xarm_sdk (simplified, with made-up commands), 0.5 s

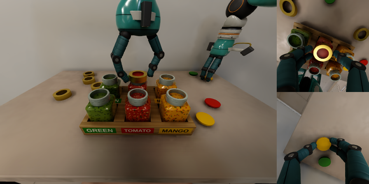R 579 -317 16, 0 1 -100, -62 79 1, 33, tips 0 -25 145, 12 25 146, -12 25 146. L 427 1 95, -1 2 -100, 32 -95 -2, 54, tips 0 36 146, 12 -35 146, -12 -35 147. Base. Head 0 35. Camera 196 0 195, 82 0 -57, 0 -100 0
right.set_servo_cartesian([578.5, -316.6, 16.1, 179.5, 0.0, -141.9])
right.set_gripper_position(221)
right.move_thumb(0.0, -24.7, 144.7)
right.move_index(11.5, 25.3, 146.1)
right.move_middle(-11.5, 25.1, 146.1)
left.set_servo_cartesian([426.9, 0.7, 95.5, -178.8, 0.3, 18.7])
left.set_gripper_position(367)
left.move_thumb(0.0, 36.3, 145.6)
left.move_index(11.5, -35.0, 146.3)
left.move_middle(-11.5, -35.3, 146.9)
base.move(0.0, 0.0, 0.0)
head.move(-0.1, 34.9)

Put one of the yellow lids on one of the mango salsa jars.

right.set_servo_cartesian([578.1, -317.4, 13.4, 179.4, -0.2, -141.9])
right.set_gripper_position(118)
right.move_thumb(0.0, -17.6, 142.8)
right.move_index(11.5, 18.3, 144.1)
right.move_middle(-11.5, 18.2, 144.2)
left.set_servo_cartesian([427.8, 1.5, 95.7, -179.2, -0.1, 82.0])
left.move_thumb(0.0, 36.3, 145.7)
left.move_index(11.5, -35.3, 146.3)
left.move_middle(-11.5, -35.2, 147.0)
